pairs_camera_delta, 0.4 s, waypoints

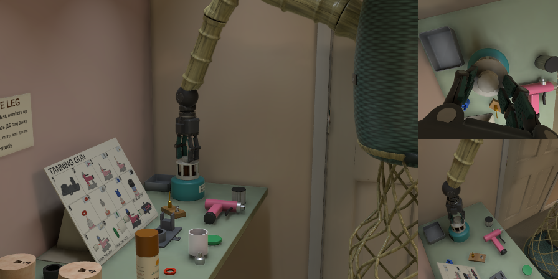R -85 61 2095, 0 98 20, 71 14 -69, 54. Camera 658, 0 -98 -21

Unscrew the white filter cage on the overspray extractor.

position x=+0 y=+2 z=+0 rotation rx=+0.0 ry=+48.2 rz=+10.1
